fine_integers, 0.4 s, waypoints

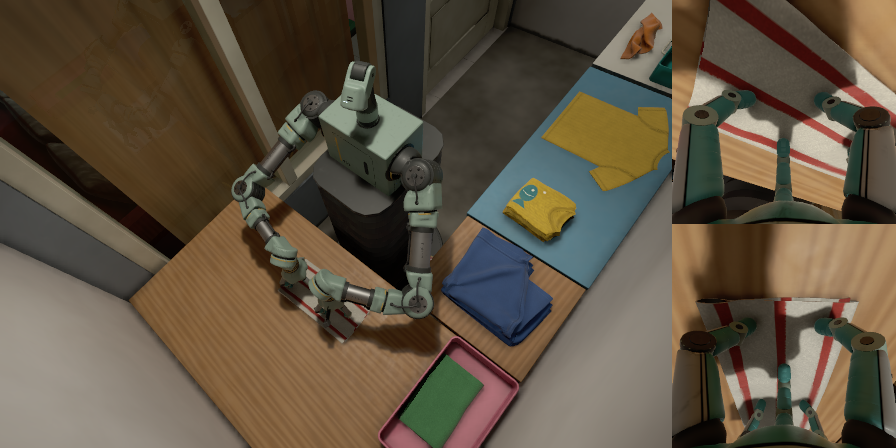R 465 6 797, 0 0 -100, -91 41 0, 74, tips 0 -43 147, 39 25 146, -39 23 146. L 450 173 797, 0 0 -100, 91 -42 0, 74, tips 0 47 147, 41 -20 147, -37 -22 146. Base. Camera 584 614 2204, -23 -42 -88, -68 72 -16
46535,596,79673,17051,-26376,-20,7407,0,-4344,14672,3867,2496,14650,-3927,2327,14650,44990,17278,79652,-26492,-16883,-32,7394,0,4665,14709,4069,-2018,14657,-3662,-2223,14636,0,0,0

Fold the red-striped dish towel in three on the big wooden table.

48117,716,79246,18827,-25187,-73,7555,0,-4653,14669,3871,2098,14769,-4050,2358,14658,44108,17183,79122,-25257,-18719,32,7527,0,4617,14642,3831,-2297,14763,-4062,-2123,14736,10,-1,0
